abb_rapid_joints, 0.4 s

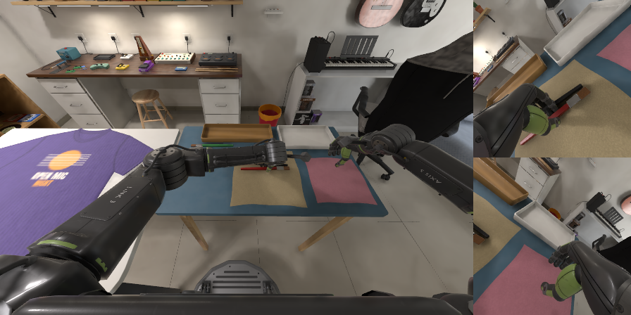R joints 44 70 -46 102 -122 60 -149, 511 -392 858, 0 0 -100, 100 -1 0, 42, tips 15 18 124, 21 75 125, 4 75 125, -12 76 122, -27 78 109. L joints 71 -5 -90 74 35 -77 79, 514 -136 799, -1 1 -100, -100 9 1, 9, tips 15 -34 125, 21 -59 126, 4 -58 125, -13 -55 121, -27 -54 110. Torso joints 367. Base. Head 0 49. Camera 100 -3 1333, 66 0 -75, 0 -100 0
T_ROB_R: MoveAbsJ [43.6,70.3,-45.8,102.0,-121.8,59.8,-149.4], vmax, fine, tool0;
T_ROB_R: g_MoveTo 41.6;
T_ROB_R: Set_thumb [15.2,18.4,124.2];
T_ROB_R: Set_index [21.0,75.1,125.2];
T_ROB_R: Set_middle [4.1,74.9,125.0];
T_ROB_R: Set_ring [-12.4,75.9,121.8];
T_ROB_R: Set_little [-27.2,78.2,109.5];
T_ROB_L: MoveAbsJ [70.9,-4.8,-90.0,73.5,35.2,-77.5,79.0], vmax, fine, tool0;
T_ROB_L: g_MoveTo 9.1;
T_ROB_L: Set_thumb [14.7,-34.1,124.9];
T_ROB_L: Set_index [20.7,-58.8,125.6];
T_ROB_L: Set_middle [3.7,-57.6,125.2];
T_ROB_L: Set_ring [-12.6,-55.3,121.4];
T_ROB_L: Set_little [-27.5,-54.0,109.5];
Set_torso [366.7];
Set_base [0.0,0.0,0.0];
Set_head [0.1,48.7];

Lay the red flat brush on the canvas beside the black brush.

T_ROB_R: Set_thumb [15.4,18.4,124.5];
T_ROB_R: Set_index [21.0,75.8,124.9];
T_ROB_R: Set_middle [4.1,75.0,125.0];
T_ROB_R: Set_ring [-12.4,75.7,121.8];
T_ROB_L: MoveAbsJ [70.8,-4.8,-90.0,73.4,35.3,-77.4,78.9], vmax, fine, tool0;
T_ROB_L: g_MoveTo 34.3;
T_ROB_L: Set_thumb [14.9,-17.1,124.1];
T_ROB_L: Set_index [20.7,-75.6,125.6];
T_ROB_L: Set_middle [3.7,-74.7,125.0];
T_ROB_L: Set_ring [-12.6,-70.3,121.3];
T_ROB_L: Set_little [-28.0,-73.7,109.5];
Set_base [0.1,-0.3,0.0];
